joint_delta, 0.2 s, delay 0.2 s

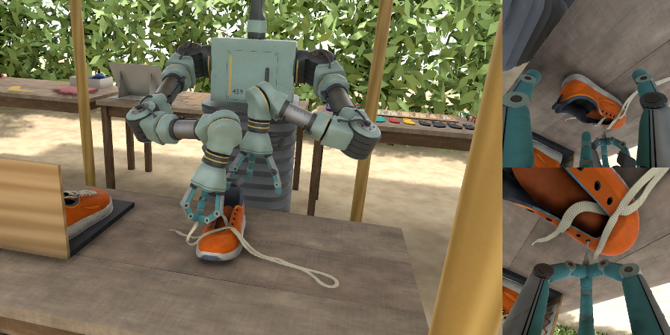R joints 65 10 -73 83 102 -137 105, 545 -63 80, 14 -24 -96, 98 19 9, 0, tips 0 -6 134, 7 4 134, -6 4 135. L joints 63 22 -71 126 120 -136 38, 373 48 126, 6 -6 -100, 31 95 -4, 142, tips 0 82 147, 70 -41 147, -71 -41 147. Torso joints 391. Base. Camera 1448 172 535, -94 -11 -32, -13 99 5

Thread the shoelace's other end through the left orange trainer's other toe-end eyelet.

R496497498499496503502500t500507494i491495494m509494493 Lt500500500i500500500m500500500 B500500500
